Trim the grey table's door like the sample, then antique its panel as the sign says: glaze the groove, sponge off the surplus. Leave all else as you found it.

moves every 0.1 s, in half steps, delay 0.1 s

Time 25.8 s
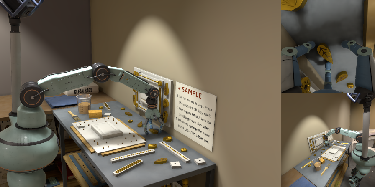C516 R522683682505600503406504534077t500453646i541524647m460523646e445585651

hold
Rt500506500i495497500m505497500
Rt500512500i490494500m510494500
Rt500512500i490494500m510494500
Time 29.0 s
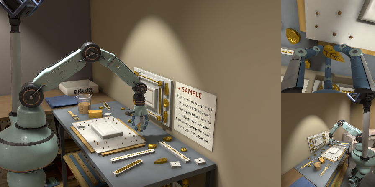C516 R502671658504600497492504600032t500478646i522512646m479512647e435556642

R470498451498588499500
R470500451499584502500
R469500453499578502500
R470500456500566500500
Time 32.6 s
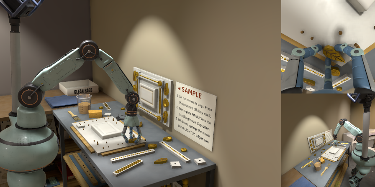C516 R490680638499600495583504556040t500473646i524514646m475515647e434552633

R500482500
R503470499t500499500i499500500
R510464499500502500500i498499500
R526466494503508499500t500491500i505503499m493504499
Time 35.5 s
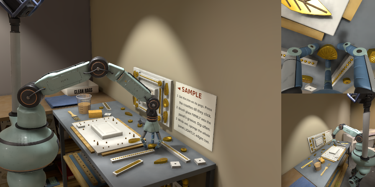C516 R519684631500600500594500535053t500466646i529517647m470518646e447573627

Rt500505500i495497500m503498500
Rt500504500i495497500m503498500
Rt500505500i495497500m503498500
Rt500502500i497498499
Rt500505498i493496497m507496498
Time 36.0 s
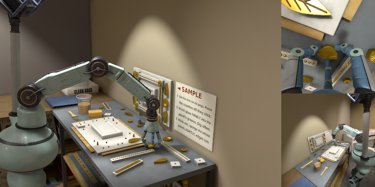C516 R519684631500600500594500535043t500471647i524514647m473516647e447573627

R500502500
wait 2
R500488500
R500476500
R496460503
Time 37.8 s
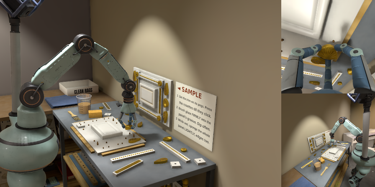C516 R483668665501600500595499530042t500472646i524514647m473516647e426545642

R425500573500504500500
R424500572
R424500572502502501500
R425500570502502501500
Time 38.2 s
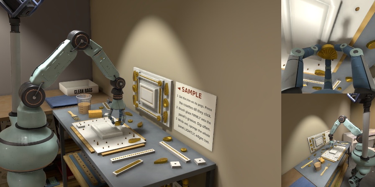C516 R466668681501600500596499528042t500472646i524514647m473516647e418541650

R425498570502504501500
R424500572
R426500571
R424500572499502502500
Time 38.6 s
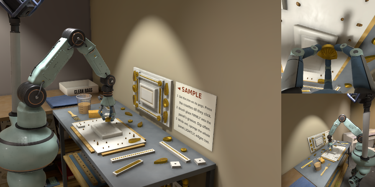C516 R449668696501600500597499526042t500472646i524514647m473516647e409539658

R424500572
R428502568502502501500
R437504561502502501500
R446506552
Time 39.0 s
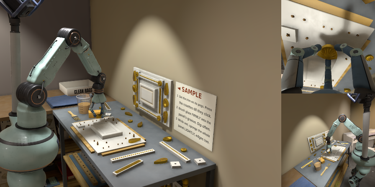C516 R433668712500600500597500525042t500472646i524514647m473516647e402539666

R456510542
R471512527
R482510515i493498498
R492506507
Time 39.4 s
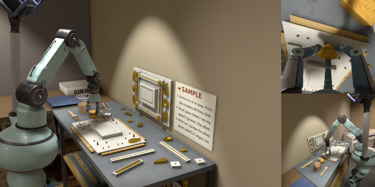C516 R425671720500600500597500524042t500472646i524514647m473516647e398541672

hold
R500500500500502500500
Rm508496497
hold
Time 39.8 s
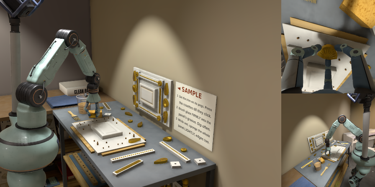C516 R424671720500600500597500524042t500472646i523514647m473515647e397541673

R500502500
R502510501
R501520503
R501524503
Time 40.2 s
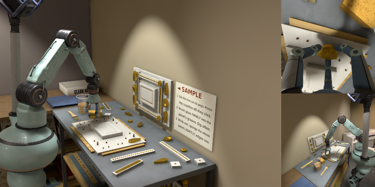C516 R424673721500600500597500524042t500472646i524514647m473515646e398542673

R500522500500498500500
R500518500
R500514500i494496498m507497498
R500512500
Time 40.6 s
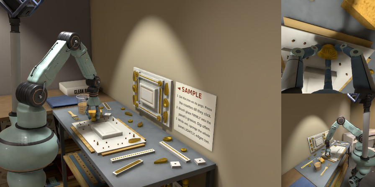C516 R424677721500600500597500524042t500472646i524514647m473515646e399545676

R500512500
R500512500
R500510500
R500506500
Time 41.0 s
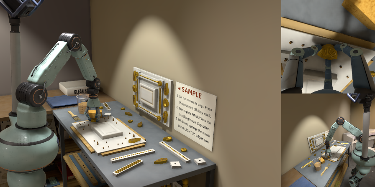C516 R424680721500600500597500524042t500472646i524514647m474516646e400546677

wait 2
Rt500502500i496499499m504498499
Rt500499500i499500500m501500500
Rt500498500i502501500m498501500
Rt500496500i504502500m496502500
hold
Rm498501500
Rm501499500
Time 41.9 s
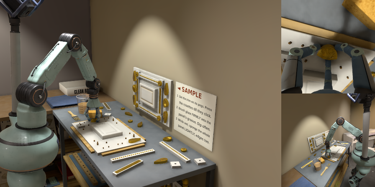C516 R424680721500600500597500524048t500468646i526514646m470517646e400547677

Ri503502501m502499500
R500496500
R500484500
R501474503500502500500i503502500
R502468505500506500500t500499500i501501499m499500500
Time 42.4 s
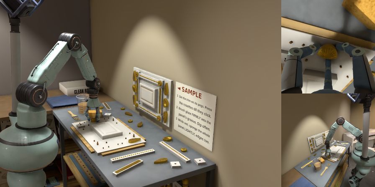C516 R424679721500600500597500524050t500467647i529516647m472517646e399546676

R507470516500514500500t500493500i506503499m494503500
R514474533500524500500i505503500
R524482552500538500500
R531490568500554500500
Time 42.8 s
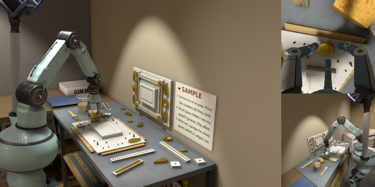C516 R426672725500600500599500514060t500462647i533519646m468519646e398544675

R534494578500570500500
R536498584500578500500
R538500585501578498500
R537502582501574498500
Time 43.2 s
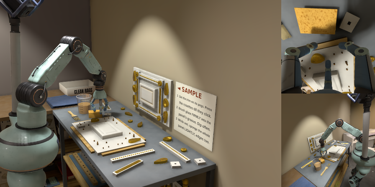C516 R433670741499600500594500465063t500460647i535520647m466520646e401553682

R532502570501560498500
R525504557501542498500
R518504542501528498500
R512504527503516499500
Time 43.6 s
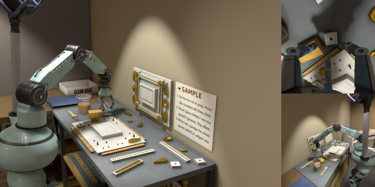C516 R440671756500600500569500428063t500460647i535520647m466520646e404566690

R507504516503508499500
hold
R500502500500500500500
hold
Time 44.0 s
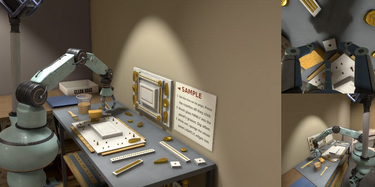C516 R441672760500600500563500422063t500460647i535520647m466520646e404570692

R500500500
R500504500
R500512500
R503524499
R504532500
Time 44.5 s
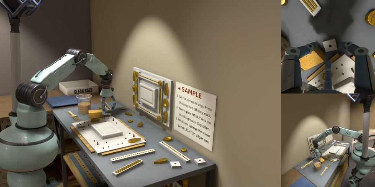C516 R441673760500600500563500422063t500460647i535520647m466520646e404571692

R503538499
R501540498
R501534498
R500524500
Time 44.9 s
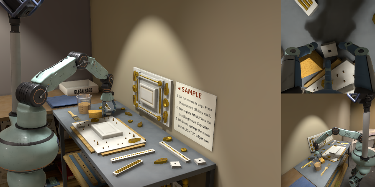C516 R442681760500600500563500422063t500460647i535520647m466520646e406576694

R500514500
hold
hold
Rt500505500i495497500m504498500
hold
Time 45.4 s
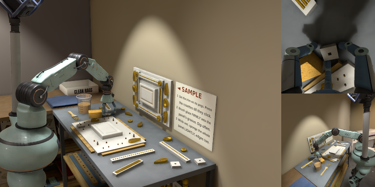C516 R442684760500600501563500422063t500460647i535520647m466520646e406578694

Rt500505500i495497500m504498500
Rt500505500i495497500m504498500
Rt500505500i495497500m504498500
Rt500505500i498499500m504498500
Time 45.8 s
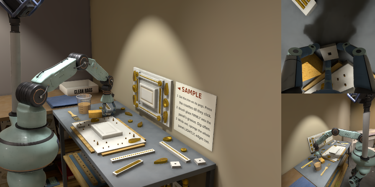C516 R442684760500600501563500422052t500466647i529517647m470518646e406578694

Rt500502499i496498498m503498499
R500502500t500505498i492495497m507495498
hold
Ri493496498m507496498
hold
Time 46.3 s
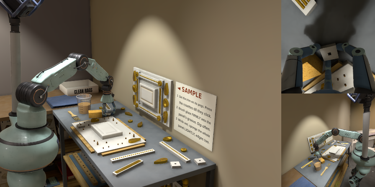C516 R442684760500600501563500422049t500468646i528516646m471517646e406578694

hold
R500490500500498500500
R501476498500494500500
R502462492500490500500
R507454483498484499500
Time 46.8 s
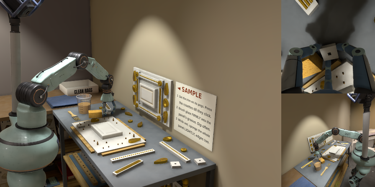C516 R442681760500600501565500424049t500468646i528516646m471517646e406576694

R513458464498476499500
R520466443499470502500
R526474423499462502500
R530484412499458502500
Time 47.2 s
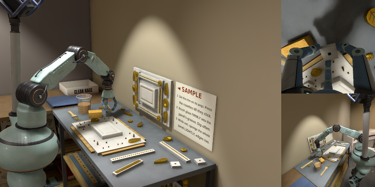C516 R446672750500600500579500438049t500468646i528516646m471517646e406566688

R531492410500458500500
R530498416500462500500
R524500431499470502500
R519500444497480501500
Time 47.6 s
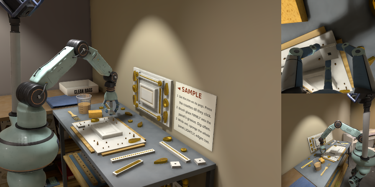C516 R452671731500600501593500464049t500468646i528516646m471517646e410556678

R512500461498488499500
R509500475500494500500
R505500487
hold
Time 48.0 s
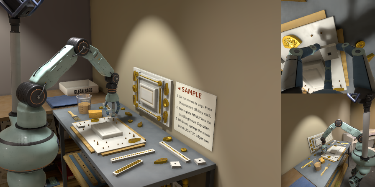C516 R455671724500600500596500472049t500468646i528516646m471517646e412552674

R499500502498500499500
hold
R500500500
hold
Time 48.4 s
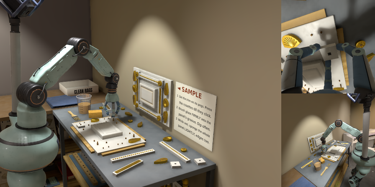C516 R455671724500600500596499472049t500468646i528516646m471517646e412552674

R501506498
R502514496
R502518496
R501518498
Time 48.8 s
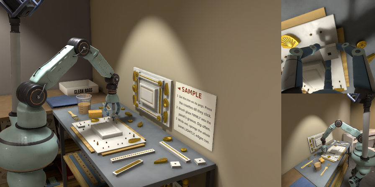C516 R455673723500600500596500472049t500468646i528516646m471517646e412553674

R500516500
R500516500
R500516500
R500518500
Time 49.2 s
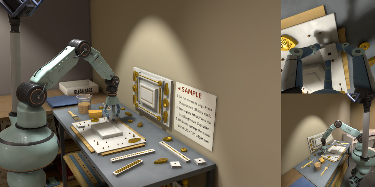C516 R455677723500600500596499472049t500468646i528516646m471517646e413555675

R500516500
R500514500
hold
hold
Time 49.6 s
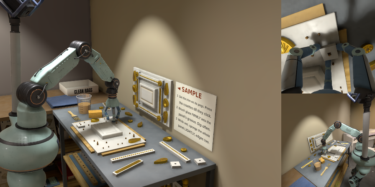C516 R455680723500600500596499472049t500468646i528516646m471517646e414557676

hold
Rt500504499i495498499m505496498
Rt500501500i498499500m502499500
Rt500499500i501500500m499501500
Rt500497500i503501500m497502500
Rt500496500i503502500m497502500
hold
Ri503502500m499500500
Ri503502500
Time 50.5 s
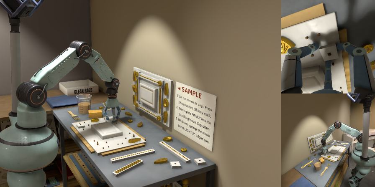C516 R455680723500600500596499472056t500464647i530517647m468519647e414557676

Ri503502500
R500490500i501501500
R500478500
R503470499500496500500
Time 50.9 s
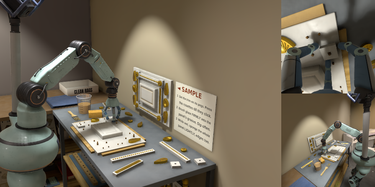C516 R455679723500600500596499472059t500463647i533519647m468519647e414557676

R510466499500492500500t500503500i496498500m503498500
R529472493499484502500t500503499i496497499m504497499
R548480488499472502500t500503500i497498500m503498500
R569488483502456501500t500503499i497498499m503498499
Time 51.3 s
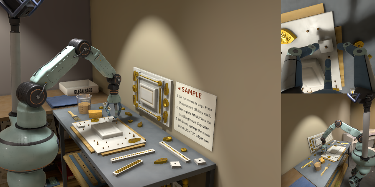C516 R460672722500600499598500482052t500466646i530517646m470517646e414554673

R584492480502442501500t500499500i500501500m500501500
R594496479500430500500t500500501i500500501m500501500
R599498477500424500500m499501501
R595502477500428500500
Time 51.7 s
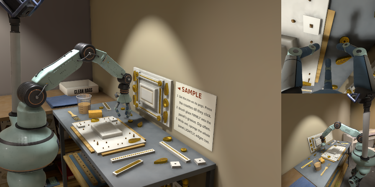C516 R478670718500600500596500528051t500466647i529517647m471517646e422560670

R588504478500436500500
R572504481501450498500
R559504485501464498500
R541506493500480500500
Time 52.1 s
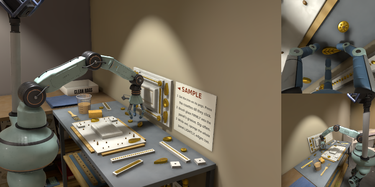C516 R496671713500600500575500566051t500467647i529517647m471517647e431571668

R525508496500490500500
hold
R503502499501498498500
hold
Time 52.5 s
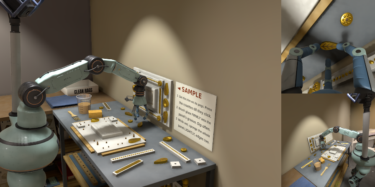C516 R501672712499600500570501571051t500467647i529517647m471517647e434577667

hold
R500508500
R498516499
R499528497
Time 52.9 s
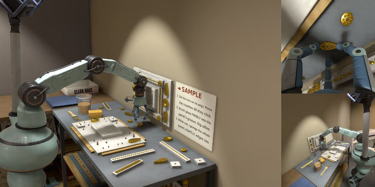C516 R501673712500600500570500571051t500467647i529517647m471517647e434577667

R499534497500498500500
R499538497
R498538499
R500528500
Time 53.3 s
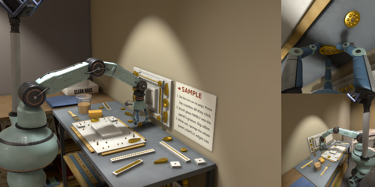C516 R501681711500600500570500572051t500467647i529517647m471517647e435581668

R500518500
R500510500
hold
hold
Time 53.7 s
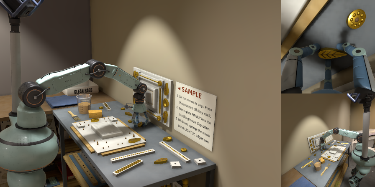C516 R501684711500600500570500572051t500467647i529517647m471517647e436583668

Rt500506500i494497500m505497500
Ri490495500m510494500
Rt500506500i495497500
Rt500506500i494497500m505497500
R500500500t500503498i496498498m503498498
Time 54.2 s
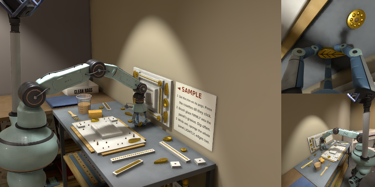C516 R501684711500600500570500572038t500472647i523513647m477513647e436583668

Rt500506497i491495496m507496496
Rm508495496
Ri493497497
Rt500503499i496499498m505497498
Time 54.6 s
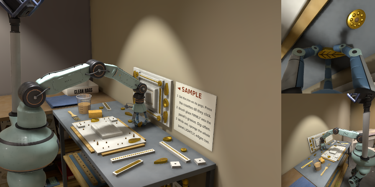C516 R501684711500600500570500572035t500474646i521512646m477513646e436583668

Ri496499499
hold
R500498500
R500488500500502500500
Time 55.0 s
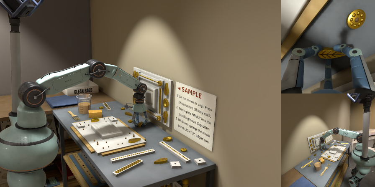C516 R501684712500600500570500572036t500474646i522512646m477513647e436583668

R500476500500504500500
R492464502500508500500
R480458507500512500500
R460458514500518500500
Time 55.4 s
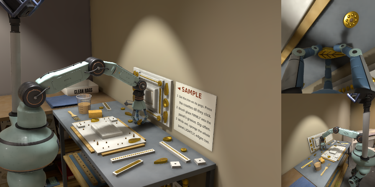C516 R499678712500600500573500569036t500474646i522512647m477513647e435580668

R438468521500524500500
R419476526499530502500
R407486531499536502500
R402494533500540500500i494499498m506496498
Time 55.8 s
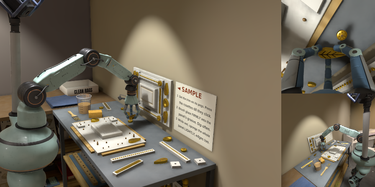C516 R485672717500600500585500553036t500474646i522512647m477513647e428567669

R401498534500542500500t500504499
R402500533499542502500i493498498m507495498
R402500533499540502500t500505499m508495497
R406500533500536500500
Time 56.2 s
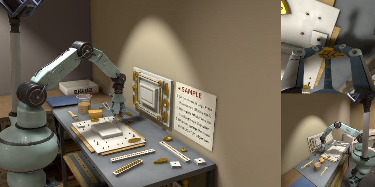C516 R463672724500600500597500524035t500474646i521513646m477513647e417558673

R415500530500530500500m508496497
R427500524499522502500
R444498519499516502500
R458500513500510500500
